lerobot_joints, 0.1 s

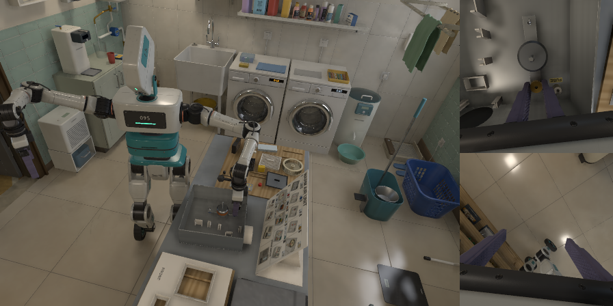R joints 141 59 -127 86 -67 101 -104, 450 -409 269, 0 0 -100, -82 -58 0, 128. L joints 73 74 -76 91 -94 87 -78, 443 470 35, 0 0 -100, -100 7 0, 24. Torso joints 362. Base. Camera 1364 372 1105, -79 4 -61, 0 100 7
{"right_j1.pos": 141.2, "right_j2.pos": 58.6, "right_j3.pos": -126.9, "right_j4.pos": 86.0, "right_j5.pos": -66.6, "right_j6.pos": 100.6, "right_j7.pos": -104.2, "right_grip.pos": 100, "left_j1.pos": 73.0, "left_j2.pos": 74.2, "left_j3.pos": -76.5, "left_j4.pos": 90.7, "left_j5.pos": -94.4, "left_j6.pos": 87.2, "left_j7.pos": -78.1, "left_grip.pos": 19, "t1.pos": 361.5, "forward.pos": 0.0, "left.pos": 0.0, "turn_left.pos": 0.0}

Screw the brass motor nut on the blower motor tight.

{"right_j1.pos": 141.2, "right_j2.pos": 58.6, "right_j3.pos": -126.9, "right_j4.pos": 85.9, "right_j5.pos": -66.6, "right_j6.pos": 100.6, "right_j7.pos": -104.2, "right_grip.pos": 100, "left_j1.pos": 72.6, "left_j2.pos": 73.9, "left_j3.pos": -75.9, "left_j4.pos": 90.7, "left_j5.pos": -94.6, "left_j6.pos": 87.5, "left_j7.pos": -106.4, "left_grip.pos": 0, "t1.pos": 361.5, "forward.pos": 0.0, "left.pos": 0.0, "turn_left.pos": 0.0}
